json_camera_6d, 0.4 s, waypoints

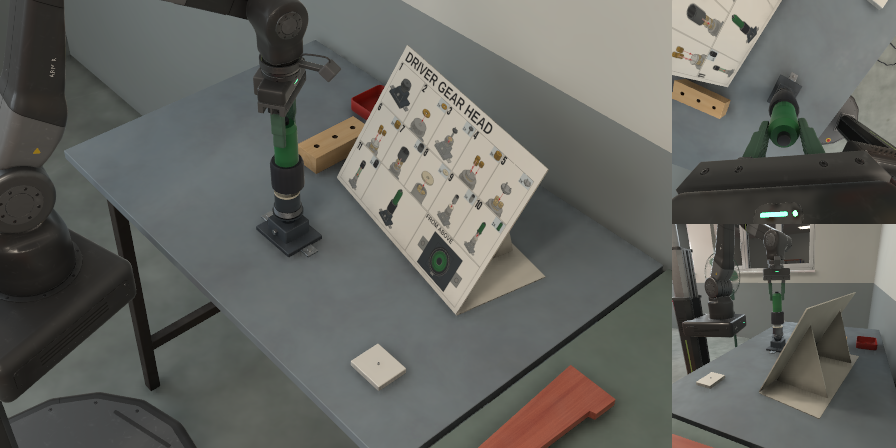R -88 -157 1665, 1 74 67, -29 64 -71, 40. Base. Camera 2022, 0 -74 -67
{"arm": {"position": [-0.088, -0.157, 1.665], "rotation": [0.956, 0.190, -0.222, -0.292, 0.645, -0.707], "gripper": 0.040}, "base": [0.000, 0.000, 0.000]}

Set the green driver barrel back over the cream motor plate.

{"arm": {"position": [-0.088, -0.151, 1.670], "rotation": [0.956, 0.190, -0.222, -0.292, 0.644, -0.707], "gripper": 0.030}, "base": [0.000, 0.000, 0.000]}
